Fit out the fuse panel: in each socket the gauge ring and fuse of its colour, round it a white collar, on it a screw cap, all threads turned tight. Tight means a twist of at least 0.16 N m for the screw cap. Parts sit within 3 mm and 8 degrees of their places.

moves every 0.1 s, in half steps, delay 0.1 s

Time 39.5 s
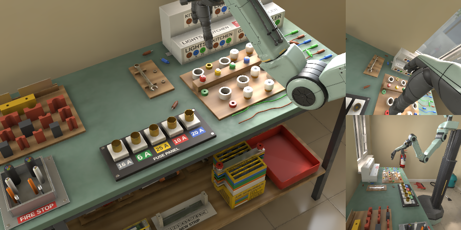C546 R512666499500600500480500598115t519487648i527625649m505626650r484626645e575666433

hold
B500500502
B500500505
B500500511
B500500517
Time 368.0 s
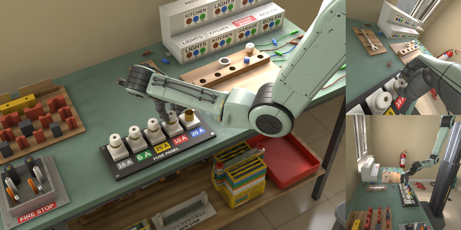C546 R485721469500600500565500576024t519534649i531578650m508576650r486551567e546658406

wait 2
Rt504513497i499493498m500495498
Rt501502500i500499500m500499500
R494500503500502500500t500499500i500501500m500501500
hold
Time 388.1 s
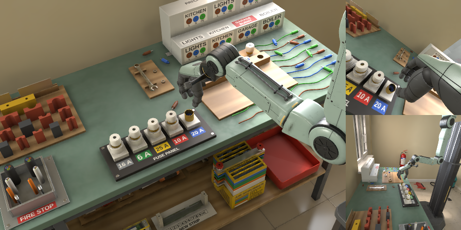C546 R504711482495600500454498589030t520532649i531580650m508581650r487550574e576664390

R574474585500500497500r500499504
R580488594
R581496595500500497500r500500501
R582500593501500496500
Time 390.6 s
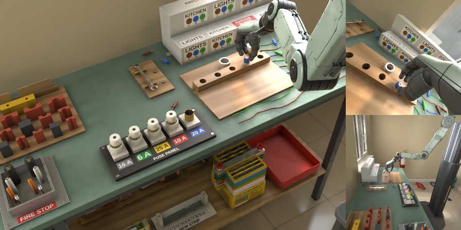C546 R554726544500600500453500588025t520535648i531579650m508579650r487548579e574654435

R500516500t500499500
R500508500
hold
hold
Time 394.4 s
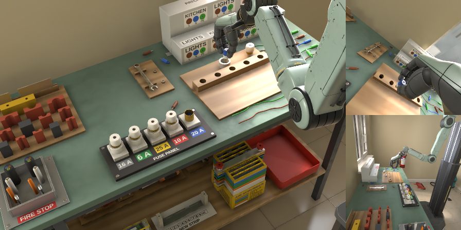C546 R528700512500600501454500589013t520539649i531572650m508572650r487551567e571663405

R419500408
R421500409499502501500
R425506413
R431514419
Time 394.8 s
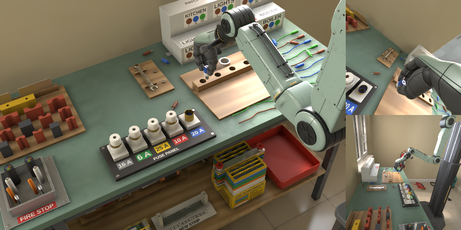C546 R511700491501600501455500589013t520539649i531572650m508572650r487551567e573664395

R444530437
R459546453
R475556471
R487552485
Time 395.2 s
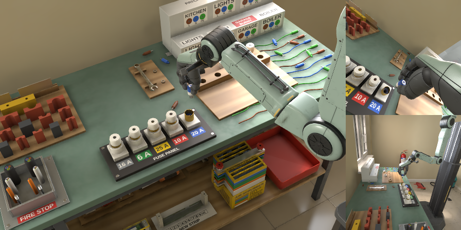C546 R500707478501600500455500589013t520539649i531572650m508572650r487551567e576664391

R494534495
R499516499
R501506501
hold
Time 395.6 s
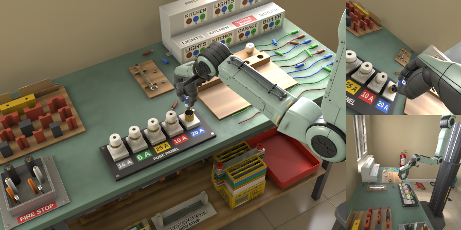C546 R498714476500600500454500589013t520539649i531572650m508572650r487551567e577664391

Rt500510497
hold
hold
R500504500
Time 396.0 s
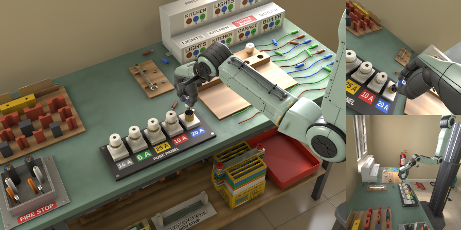C546 R499714477500600500454500589013t519539648i531572650m508572650r487551567e577664391

R501510499
R501516499
R501522499
R501526499
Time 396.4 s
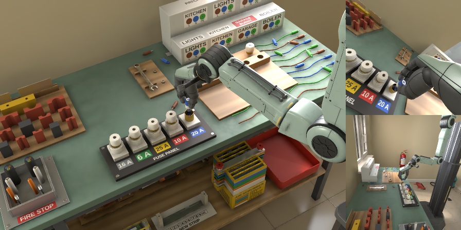C546 R499717476500600500454500589013t519540648i531572650m508572650r487551567e577664390

R501526499
R501526499
R500524500
R500518500
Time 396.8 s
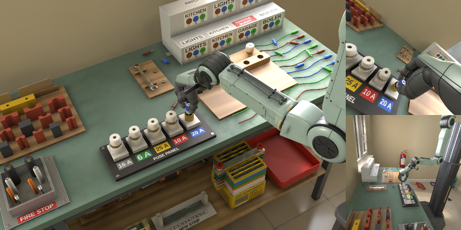C546 R499723476500600500454500589013t519540648i531572650m508571650r487551567e577663390

R500512500
hold
hold
Rt501507498i499496499m500497499
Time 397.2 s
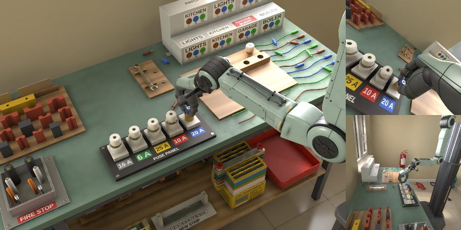C546 R499725476500600500454500589013t519540648i531572650m507571650r487551567e577663390

Rt500502500i500499500m500499500
Rt500499500i500501500m500501500
hold
Ri500501500m500501500
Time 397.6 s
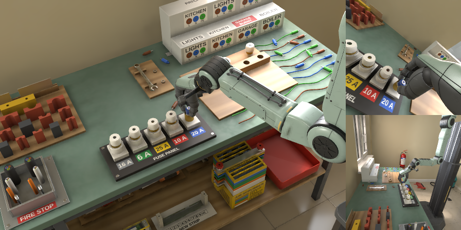C546 R499725476500600500454500589016t519538649i531573650m507572650r487551567e577663390

R500500500500502500500t500499500i500501500m500502500
R500494500500500500500t500497500i500503500m500504500
R499484501t500493500i500507500m500509500r500499503
R502464504500502500500t501491500i500510500m500511500r500498507
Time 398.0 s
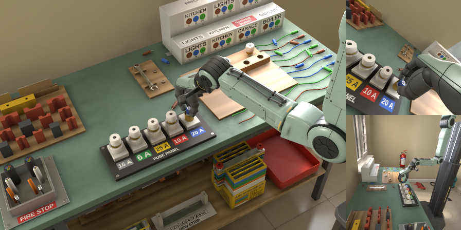C546 R499723476500600500454500589023t518535649i531577650m507577650r487551568e577664390

R506444511500504500500t501489500i500511500m501511500r500497508
R514432526500512500500t501489500i500510500m501510500r500499507
R521434545499522499500t500493500r500500505
R532454568499532499500r500500503
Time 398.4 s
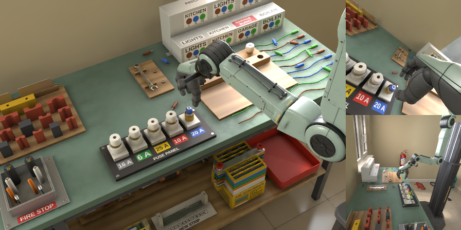C546 R502710482500600500463500593049t519522649i531590650m508590650r487549578e575664393

R544474588500542500500r500500502
R553490602500550500500
R556496610501554499500
R556500613501556499500
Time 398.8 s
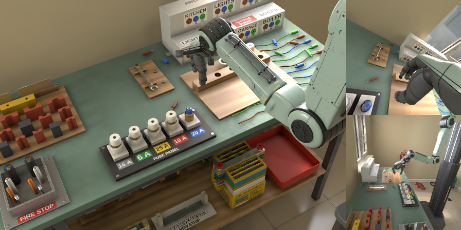C546 R512706503499600499498501600050t519521649i531591650m508591650r487549579e567663404

R556500613501556499500
R556500613501554499500
R558500611500554497500
R554506603503550497500
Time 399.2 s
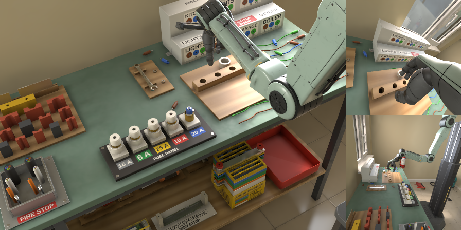C546 R524706528499600499539502592050t519521649i531591650m508591650r487549580e558657424

R548514592503546497500
R538528574501538499500
R527542559501528499500
R518552539501520499500
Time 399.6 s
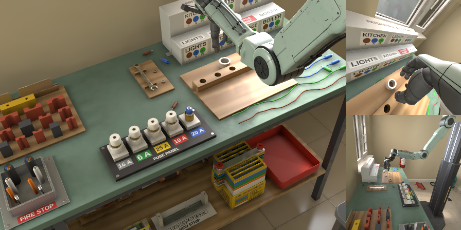C546 R533712545500600499564501577051t519521649i531591650m508591650r487549580e553648441

R514552524503512500500
R506542511503506500500
R500526503
R497510500
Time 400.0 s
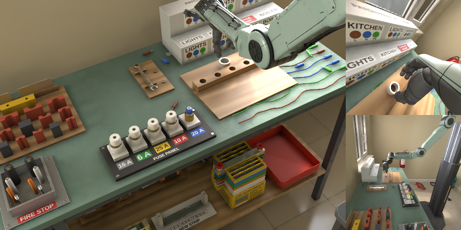C546 R534721549500600500568500573051t519521649i531591650m508591650r487549580e551644447

R499506499
hold
R500500500
hold
hold
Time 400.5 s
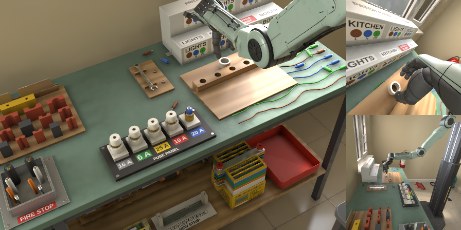C546 R534722549500600500568500573051t519521649i531591650m508591650r487549580e551644447

R500506500
R500514500
R500526500
R501536499
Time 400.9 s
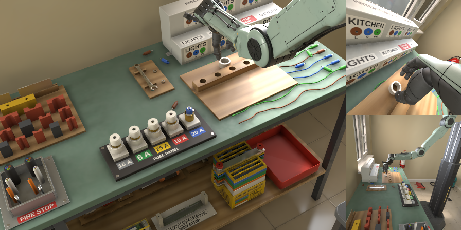C546 R534725548500600500568500573051t519521649i531591650m508591650r487549580e550643448

R500538500
R500536500
R500528500
R500518500
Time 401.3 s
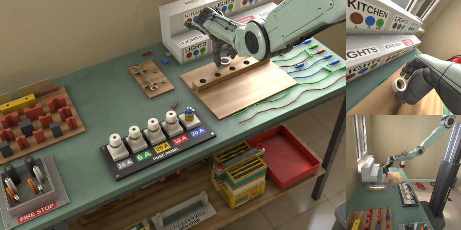C546 R534733548500600500568500573051t519521649i531591650m508591650r487549580e549640451

hold
hold
hold
Rt500504500i500496500m500497500
Rt500506500i500494500m500495500
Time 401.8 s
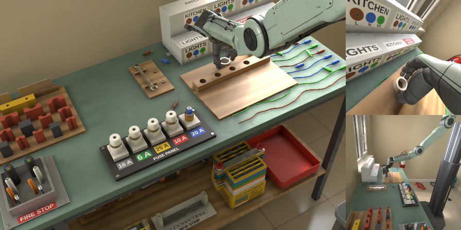C546 R534734548500600500568500573050t519521649i531590650m508591650r487549580e548640452

Ri500494500m500495500
Rt500504500i500494500m500495500
Rt500504500i500494500m500495500
Rt500499500i500499500m500495500
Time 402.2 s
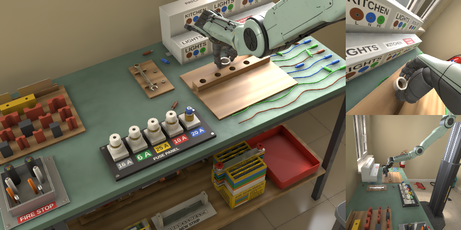C546 R534734549500600500568500573039t519526649i531583650m508585650r487549580e548640452

Rt501503499i499498499m500500499
Rt501508498i499497499m500499499r500500497
Rt501511498i499496499m500498499
R500500500r500500496
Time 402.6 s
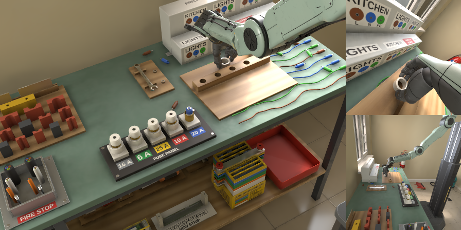C546 R534734548500600500568500573037t519527648i531583650m508584649r487549578e548640452

R500496500i499495499m500496499r500500497
R500488500r500500497
R500474500r500500497
R500460500r500501497
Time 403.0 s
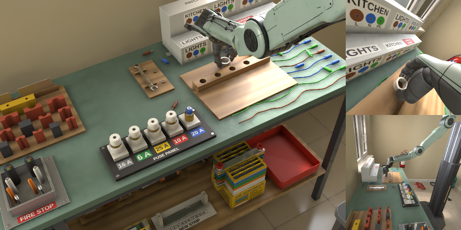C546 R534732548500600500568500573037t519527648i531583650m509584650r487549574e549642450

R500458500i500494499r500501497
R500468500t500510499r500501497
R500482500r500501497
R500494500
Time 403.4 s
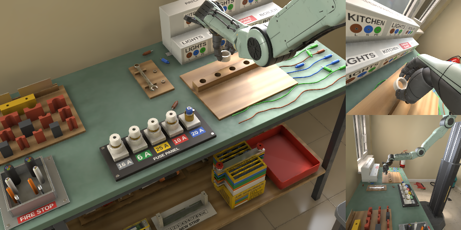C546 R534724549500600500568500573037t519527649i531582650m509584650r487550570e551644447

Rt501510498m499496499r500501498
hold
hold
R499492499
